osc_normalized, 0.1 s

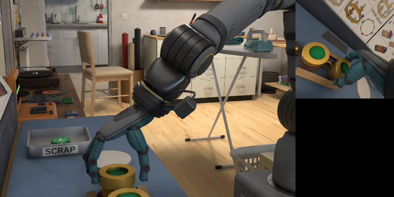R 486 80 59, -3 0 -100, 96 -26 -3, 61, tips 12 3 105, 18 76 105, 3 76 105. Camera 585 605 306, -26 -94 -23, -96 26 1

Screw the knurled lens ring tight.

[-0.005, -0.011, 0.003, -0.013, -0.002, 0.230, -0.49, 0.000, 0.000, 0.000, 0.000, -0.006, 0.000, 0.000, 0.000, 0.000]
